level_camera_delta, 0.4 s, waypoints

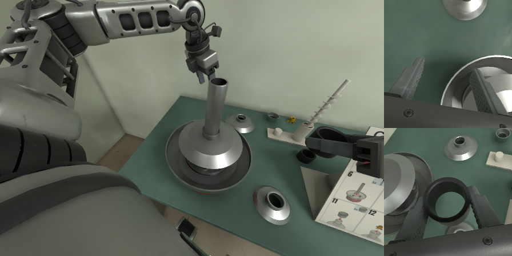R 273 201 164, -14 64 76, 98 0 18, 53. L 57 219 448, 30 94 17, 50 0 -86, 64. Base. Head 35 45. Camera 492, 0 71 71, 100 0 0

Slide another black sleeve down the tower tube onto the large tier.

R399396578500500500490 L500499500500500500500
